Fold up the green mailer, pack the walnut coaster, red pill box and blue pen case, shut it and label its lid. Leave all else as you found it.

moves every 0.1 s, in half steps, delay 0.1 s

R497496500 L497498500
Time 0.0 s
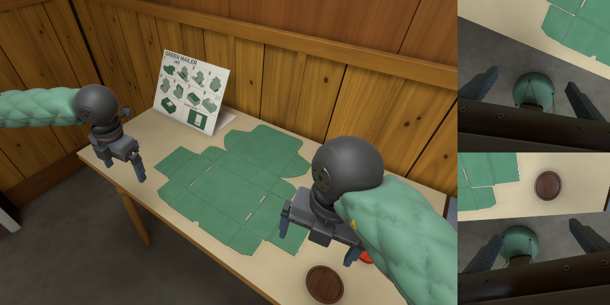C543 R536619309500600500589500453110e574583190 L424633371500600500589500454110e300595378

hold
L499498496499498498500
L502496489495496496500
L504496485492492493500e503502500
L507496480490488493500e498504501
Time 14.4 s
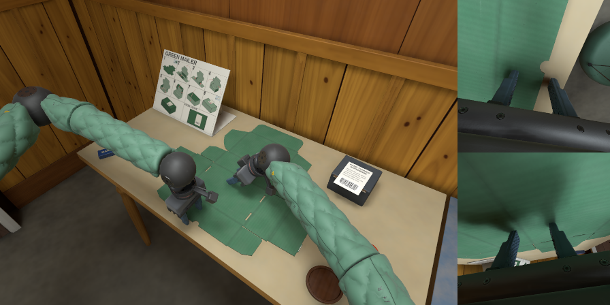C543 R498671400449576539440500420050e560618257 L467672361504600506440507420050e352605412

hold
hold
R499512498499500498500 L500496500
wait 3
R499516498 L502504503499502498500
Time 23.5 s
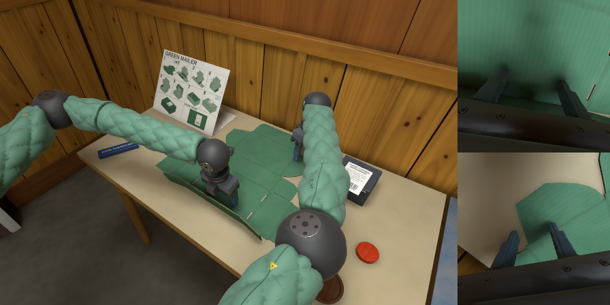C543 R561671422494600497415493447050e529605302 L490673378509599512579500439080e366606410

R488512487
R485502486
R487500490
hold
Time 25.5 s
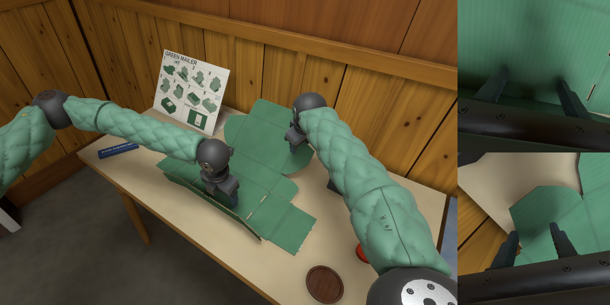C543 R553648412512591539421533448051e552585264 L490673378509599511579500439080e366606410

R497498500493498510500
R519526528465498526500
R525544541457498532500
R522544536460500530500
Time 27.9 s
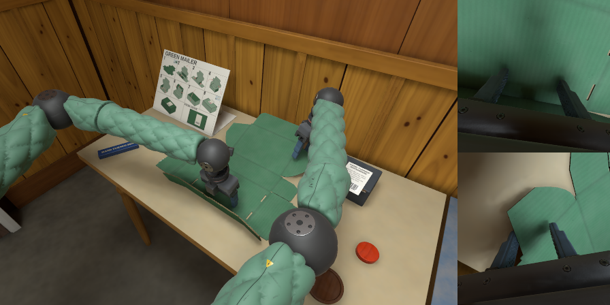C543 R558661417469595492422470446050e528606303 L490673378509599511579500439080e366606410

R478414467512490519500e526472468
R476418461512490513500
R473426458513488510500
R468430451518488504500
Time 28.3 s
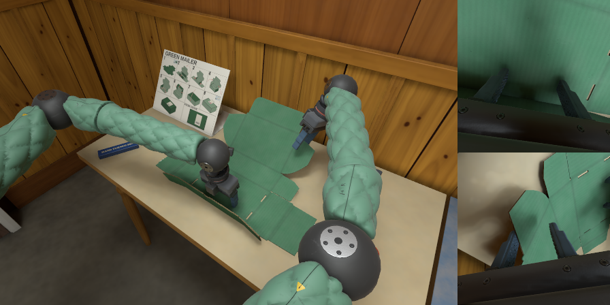C543 R553644410460592497430468437050e539597289 L490673378509599511579500439080e366606410

R463438448520490497500
R458444441524490492500
R455454444524490489500
R457466452528492494500
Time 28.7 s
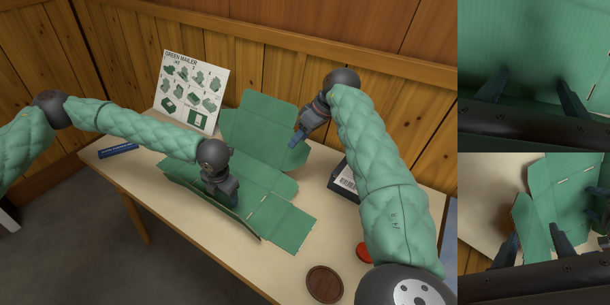C543 R544633398465593510434483427050e552591266 L490673378509599511579500439080e366606410

R458476464533492500500
R461490482541492514500e537542432
R456494495549490526500
R452492509548494537500
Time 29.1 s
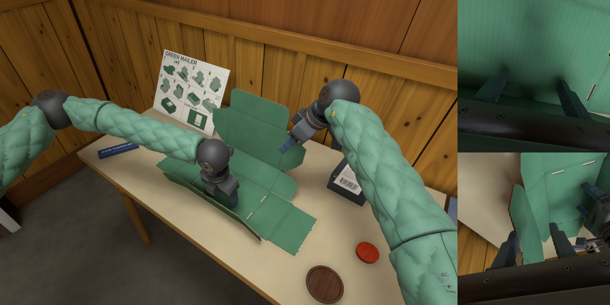C543 R537630393459586531438499422050e559593252 L490673378509599511579500439080e366606410

R452490516540498543460
R468492514524500532460
R488496507508500511460
R494496502501500502468
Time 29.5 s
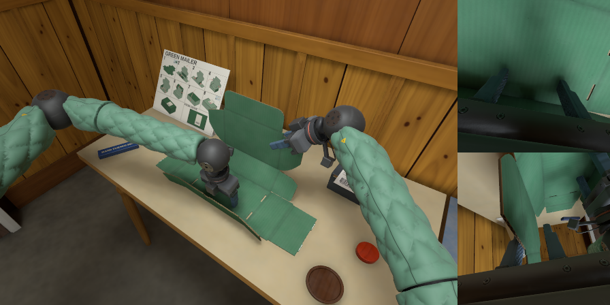C543 R529628396441564549439504421011e564609243 L490673378509599511579500439080e366606410

hold
hold
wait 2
R502492503479500518500
R506484505456500535500
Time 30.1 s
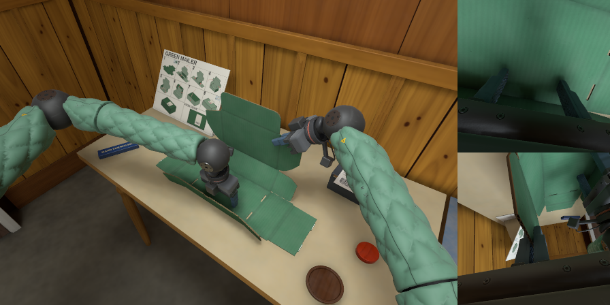C543 R529628396441564548438502421003e563609246 L490673378509599511579500439080e366606410

R500484500448500541500e473494575
R492486489453500538500
R477490470471498522500
R464496452490498507500
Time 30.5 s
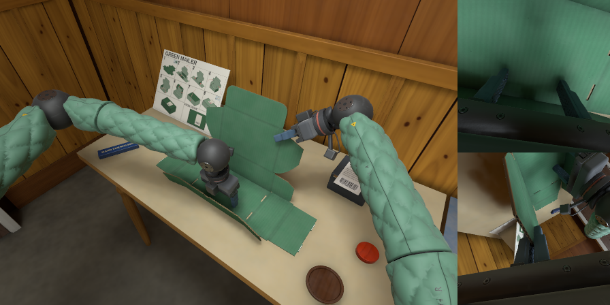C543 R530625396426560531441466427004e561607253 L490673378508599511579500438080e366606410

R458504444502498499500
R458514444506496495500
R460526447510496490500
R462534453512498489500
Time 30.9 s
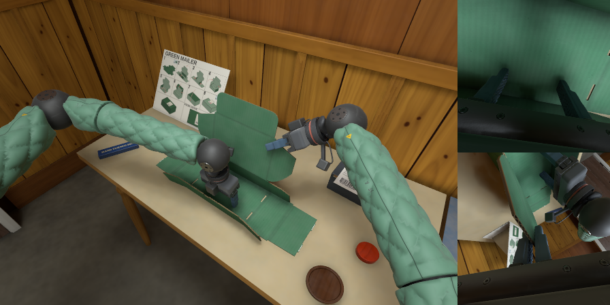C543 R521627385428561533440471425006e565609240 L490673378509599511579500438080e366606410

R476524468507498492500
R489510486
hold
hold
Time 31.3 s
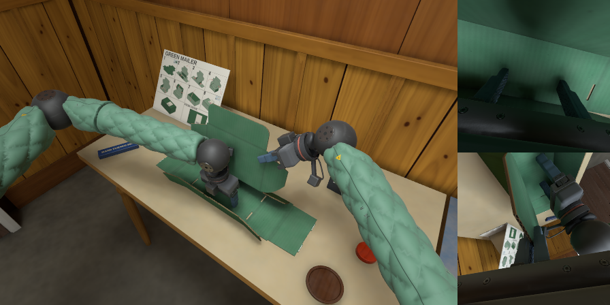C543 R518630380432563538439480423004e566610235 L490673378509599511579500438080e366606410

R508484511508498491500e497494512
R521466524521498482500e496482511
R529466536521500482500
R532480539515500486500
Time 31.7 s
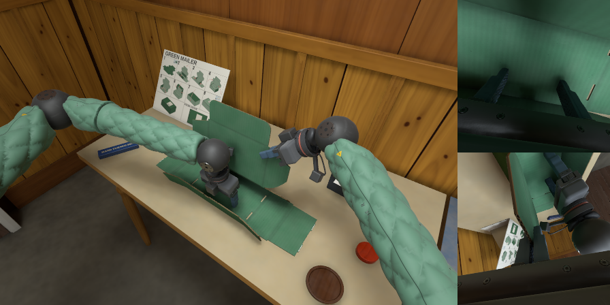C543 R520626384437564544438493421003e566607235 L490673378509599511579500438080e366607410

R524494529
R511504512 L498518501
L497500502
L492480509500504497460
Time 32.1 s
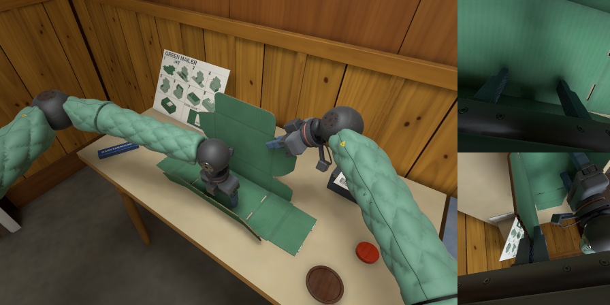C543 R524624388439564547439499421003e565607238 L490673378509599511579500438080e366606410

L475470534503524490460e450496510
L458470557504546482460e408506517
L447474570503558478460e386526518
L449478568500562477461e391532511
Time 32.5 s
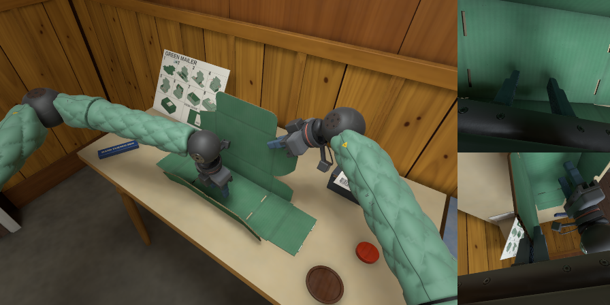C543 R524624389439564547438499421003e565607237 L484668387520598509562495422029e348607413

R499506498500500497500 L452478569502562479500
L453480568503562478500
L453478568503560478500
L454480569503560478500
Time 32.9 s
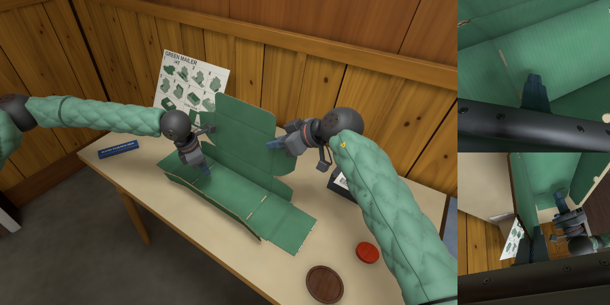C543 R524624388439564547438500421003e566607237 L474664402537593497519489402000e325614413

L456482571503560478500
Re498508514 L457482570503560478500e455536494
L460482570503562478500e472534496
Re498510511 L463484570503560478500e489538498
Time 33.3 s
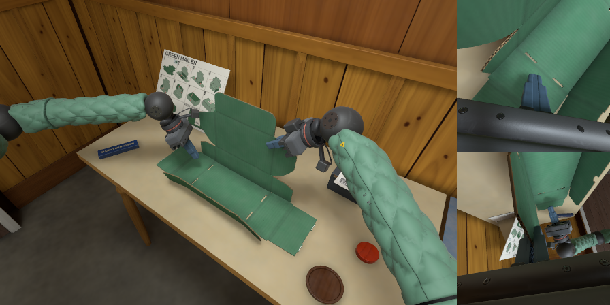C543 R524624389439564547438500421003e566607237 L465660416547587482479491403000e314619412

L472490563503554480500e507538500
L485488556502546483500e528522504
L508502551503528490500
L533506550
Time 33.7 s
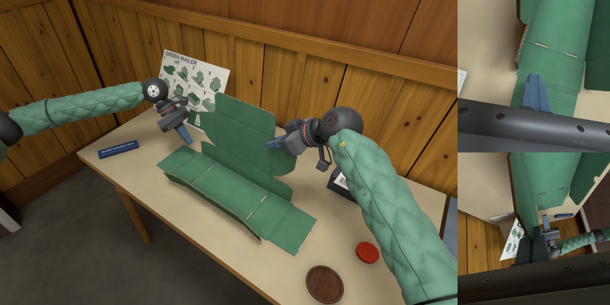C543 R524624389440564547438500421003e566607237 L459658430548580464441499419000e313625412

L551508542
L553508530
L534504515
hold
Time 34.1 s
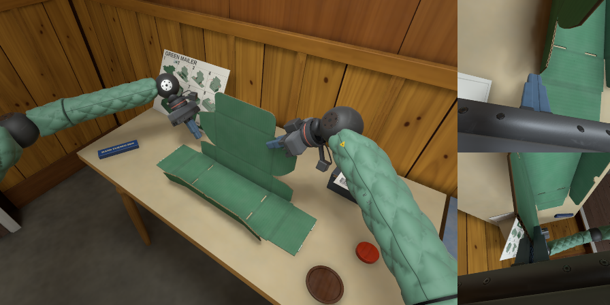C543 R524624389439564547438500421003e565607237 L469660440548579462438500422000e326627413

L500496500
hold
L505498494e518500501
L522500476e526500501
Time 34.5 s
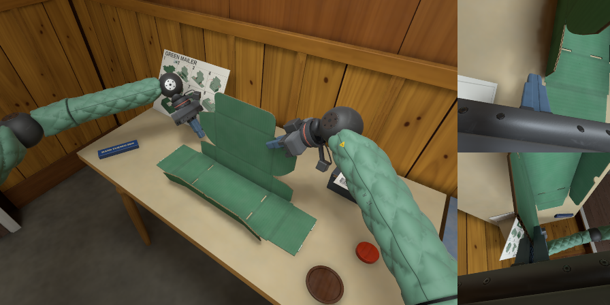C543 R524624389440564547438500421003e566607237 L470660441548579462438500422000e326627413

L536502461e533508500
L517506460499494498500e510512500
L488502467496486495500
L472500466496464495500
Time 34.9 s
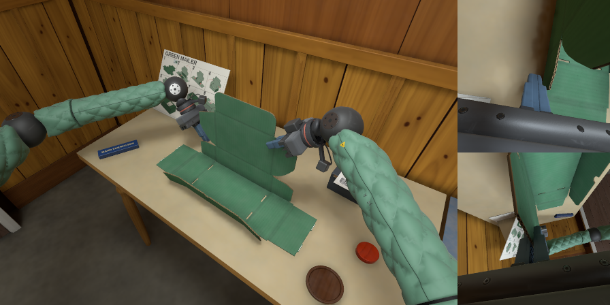C543 R524624389439564547438500421003e566607237 L474662434549579464440500420000e325627413

L474502462498442497500
L481502462500434500500e441482491
L490504460501434504500e462468496
L499506458500436507500
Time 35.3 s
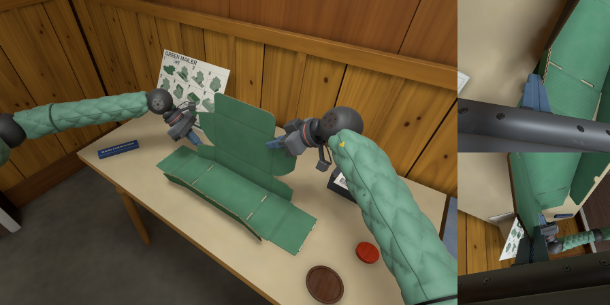C543 R524624388439564547439500421003e566607237 L469662427560578483472500404000e312625412

L502508459500438513500
L509504458496440518500
L516510455494440525500
L529516456489438528500e602470513
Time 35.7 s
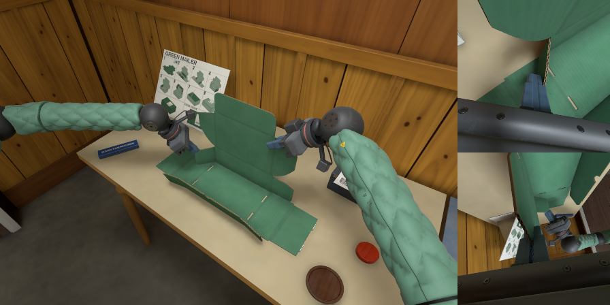C543 R524624388439564547439500421003e565608237 L469664418553584512524500403000e316616412

L540518457483440528500
L550522463481446522500
L557518470485450514500
L562512486494456505500
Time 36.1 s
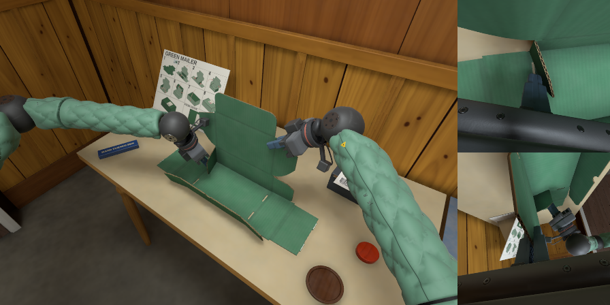C543 R525624388439564547439499421003e565607237 L478668410530593520562497422000e339612414

L566506501502464499500
L545500506503478498500e564500495
L517498502
L480494480492498506500
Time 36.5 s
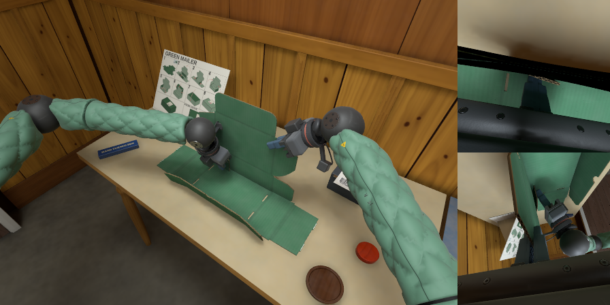C543 R525624388439564547438500421003e565607237 L490669409525593526578497437000e351611413

L449492448478500517500
L435488446474502519500
L432490466478502514500e470504503
L421490492482502506500e442504503
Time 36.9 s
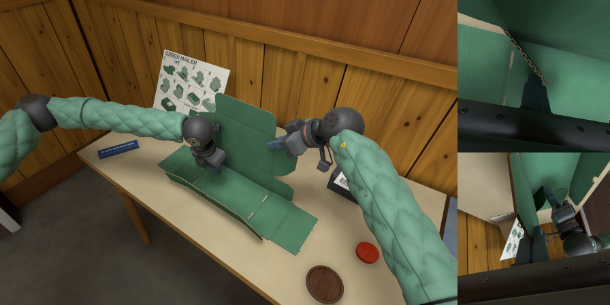C543 R525624388440564547438500421003e566607237 L482668402516598515578497438000e348611413

L406490511482500503500
L397492529482500503500
L397494542481502502500
L404498542484502502500e415518494
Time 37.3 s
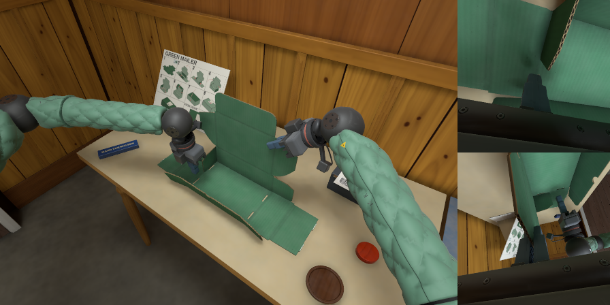C543 R525624388440564547438500421003e566607237 L460667404512599501578491438000e325613413

L417498530487502502500e434510492
L428498504491500502500e441510492
L430498483493500500500e439510488
L444498465
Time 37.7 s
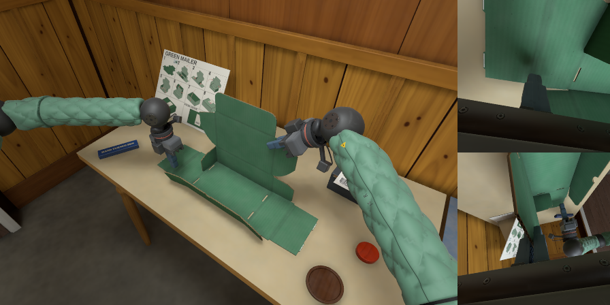C543 R525624388440564547438500421003e566607237 L445667409511599492578486438000e312614412

L459502456
L480494447498500501500
L497498440
L515498446497500500500
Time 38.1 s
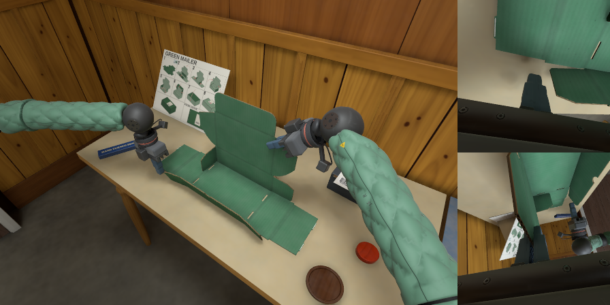C543 R524624388440564547438500421003e565608237 L435667399512599490577485439000e303615410

L533498460
L541498484497500500500e548498511
L538500507
L539498528497500500500
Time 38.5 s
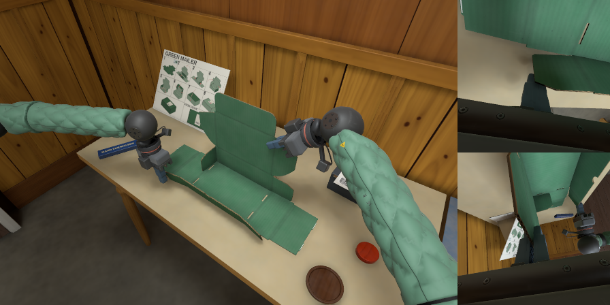C543 R524624388439564547438500421003e565607237 L442667393512599488577484439000e311614411

L545498544496500501500
L554494542492500503500
L563490528489502506500
L569488506492502509500e596492508
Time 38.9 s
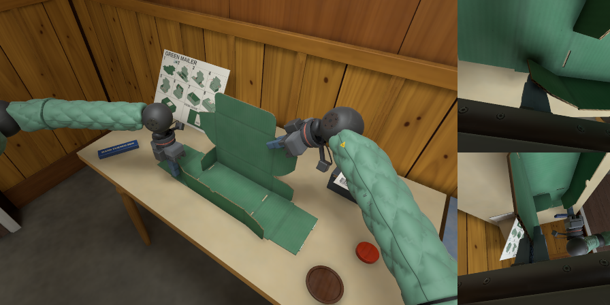C543 R524624388440564547438500421003e565607237 L452667401510598484578482440000e323615413

L572490486495502514500e606488505
L565494466500502517500
L553502450504502519500
L538508437508502517500
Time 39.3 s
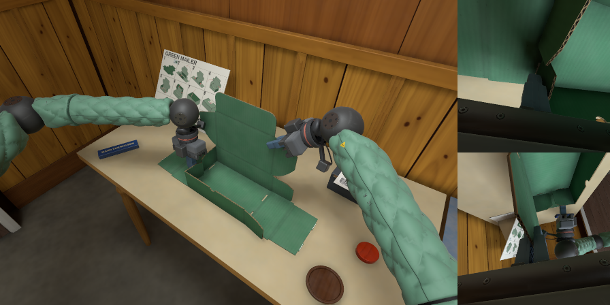C543 R524624388440564547438500421003e566607237 L467666397499598480578489439000e343612414

L518514427510500513500
L502512446508500507500
L499504478
L507484512506516495500e512494499
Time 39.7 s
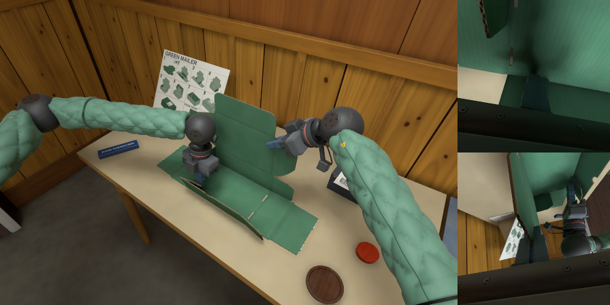C543 R524624388439564547439500421003e565607237 L471668385491599486578499438000e351611413

L520462540513536488500e510478497
L518446541518544484500
L508442527516540485500
L499434518518540487500
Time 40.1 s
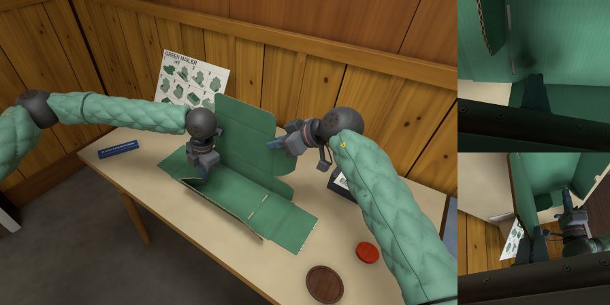C543 R524624388439564547439500421003e565607237 L474662391496600495564499423000e351606413

L490434513518542487540
L485446506514550489540
L481466502512556496540e478492501
L479486496510560503540e486494501
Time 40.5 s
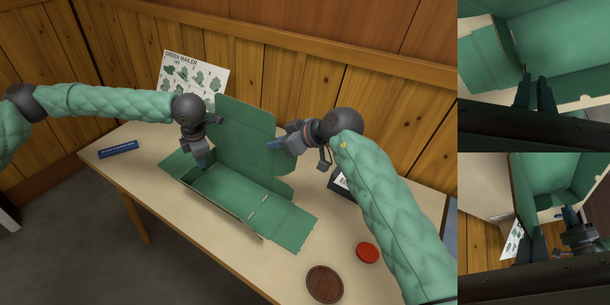C543 R524624388440564547439500421003e566607237 L472649394506599508530506405034e344601413

L477492492509566506540e484502502
L476498491508568507540e484506502
L474498492508568507529
L474500492509568506500
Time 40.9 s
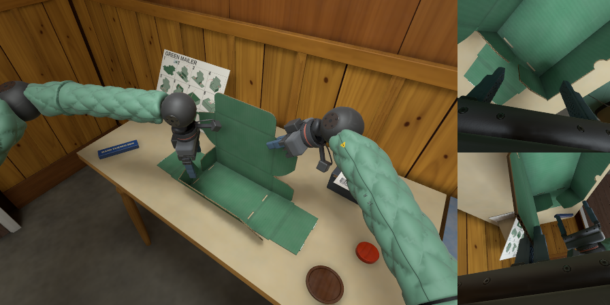C543 R524624388439564547438500421003e566607237 L468648393507599511487512402101e341600413

L478504494508562504500
L480524497505542504500
L484546502501518502500e490524503
L488540504500504500500e498518501
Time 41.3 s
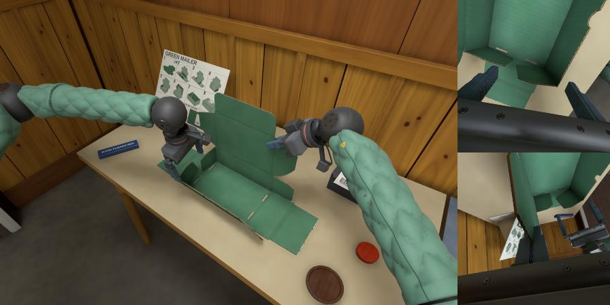C543 R524624388440564547438500421003e565607237 L463652392509599513446516417110e335603413

L494516502e501514502
hold
hold
hold
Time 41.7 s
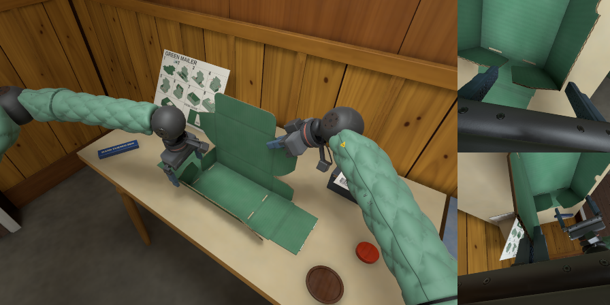C543 R524624388440564547438500421003e566607237 L462656393509599513445516418110e334604413

hold
L509498508
L516498518
L521498522500498500500
L520496523
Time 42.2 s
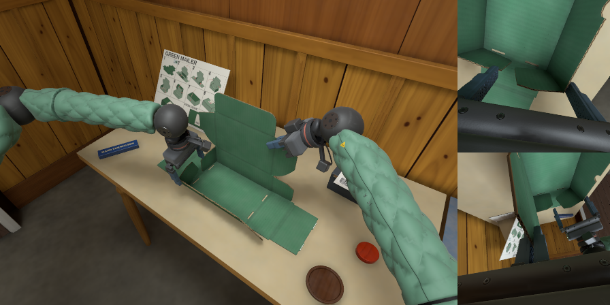C543 R524624388440564547438500421003e566607237 L465656395509599513446516418110e336604413

L520494523
L517494522
L510504513
L504516505
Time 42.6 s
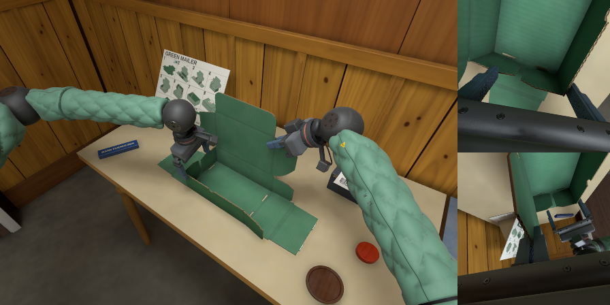C543 R524624388440564547438500421003e566607237 L469655400509599513446515417110e339605413

L500522500
L498522501
L497518500
hold
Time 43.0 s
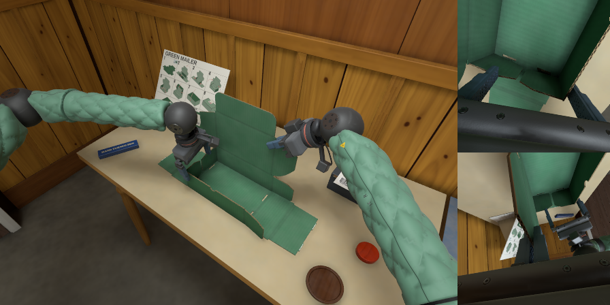C543 R524624388440564548438500421003e566607237 L469658400510598514446518417110e339606413

L497516500
hold
R498504501
R498498501
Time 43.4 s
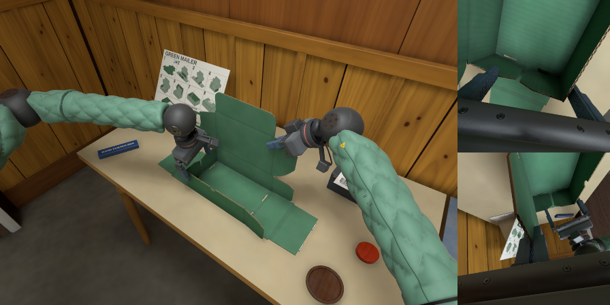C543 R524624388440564547438500421003e565607237 L469658400511598516446519418110e339606413

R497492500500500500533
hold
hold
R499494498
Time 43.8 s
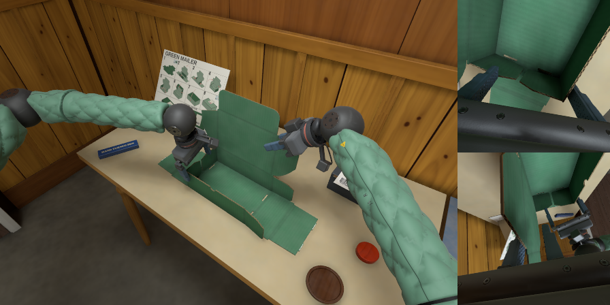C543 R524624388440564547438500421036e565607238 L469658400511598516447519418110e339606413

R504492495502498496500
R531484474512492489500
R559474456520484480500
R568478451522484479500e508506461
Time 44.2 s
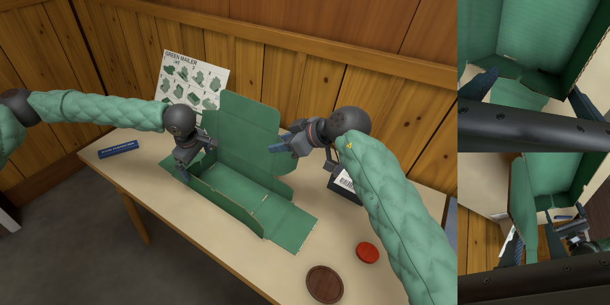C543 R531621383442565549443511418036e567608232 L469658400511598516447519418110e339606413

R562488459520484480500 Le513506500
R554504469518484481500
R558516474520484480500
R570532473522484479500
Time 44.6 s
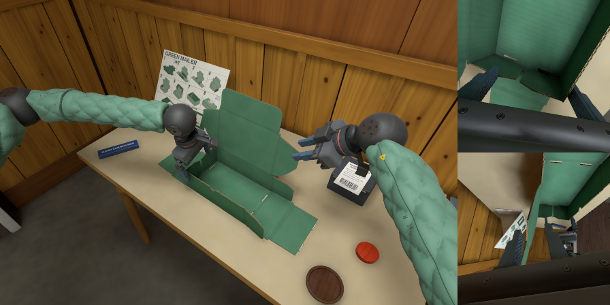C543 R543621377445566552455529416036e568608225 L469658400511598516447519418110e339605413

R572544473523482478464
R548570487515488484500
R512588503e501540504
R492598513e498538511
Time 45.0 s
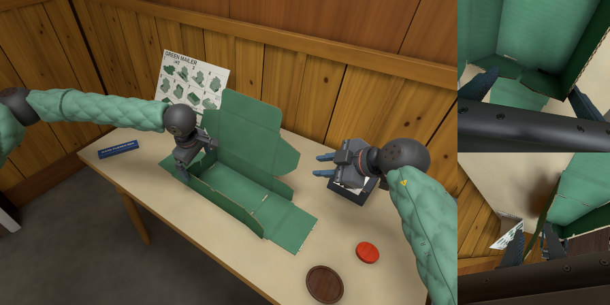C543 R555636373448565555468545416011e569618219 L469658400511598516447519418110e338605413

R490598513e498544517
R487598512e497544520
R481590514
R464558522
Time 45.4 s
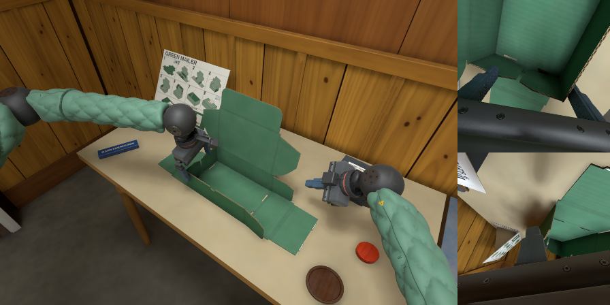C543 R552658376448566555468544416000e569626220 L469658400511598516447519418110e339605413

R450518527502500499500
R453502508504498489500
R467502480509496478500
R472502466520494463500
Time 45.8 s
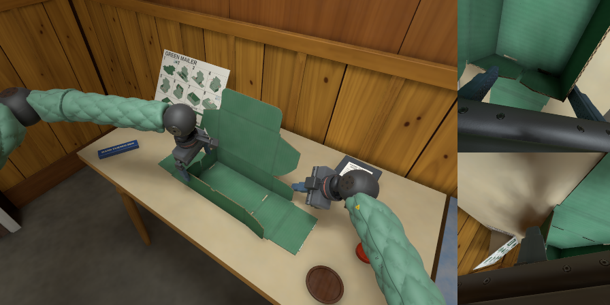C543 R545661378451567556471548417000e568627222 L469658400511598516447519418110e339605413

R466506465523492448500
R461506474519488438500e503466478
R460506483510484437500 Le516514501
R459506488499482436500e500464523
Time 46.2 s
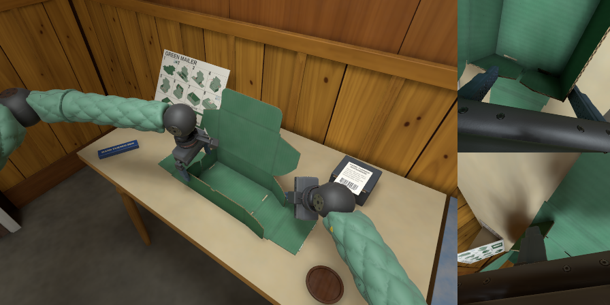C543 R536663372477574563505566425000e570619213 L469658400511598516447519418110e339606413

R460506493491480437500e496466548
R460512500480478440500e493462570
R459510508472474446500
R450512517464468452500
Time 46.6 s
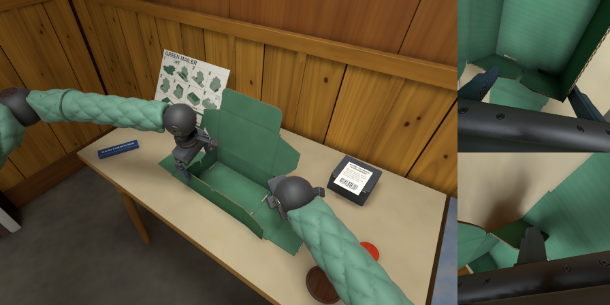C543 R529665371500584555539550423000e569613219 L469658401511598516446519418110e339605413

R450514527460466460500
R452514539464466469500
R454518552470468477500
R470516560480472480500e465488604
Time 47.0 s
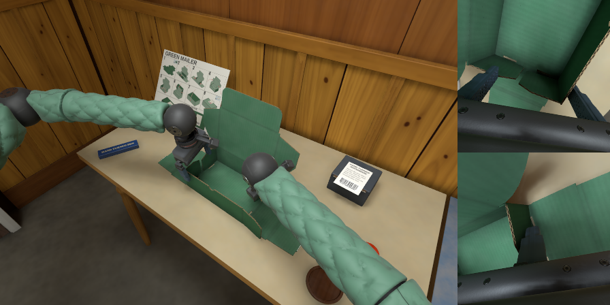C543 R519668379515594532569513429000e562602247 L469658401511598516447519418110e339605413

R484504559490474480500e468488584
R493500538496482488500e480494550
R493496508496494498500
R478492467486500511500
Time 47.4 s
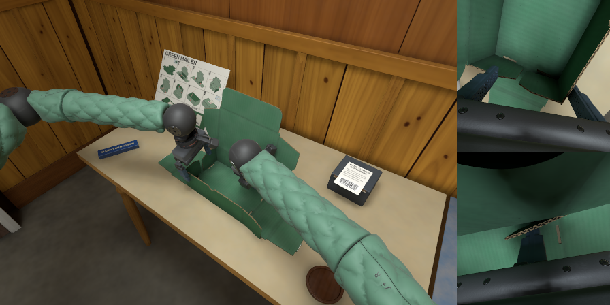C543 R517669387520594529579503438000e558600257 L469658401511598516446519418110e339605413

R460488437476500521500
R469488428478498521500
R493490430488498517500
R518492421492500516500
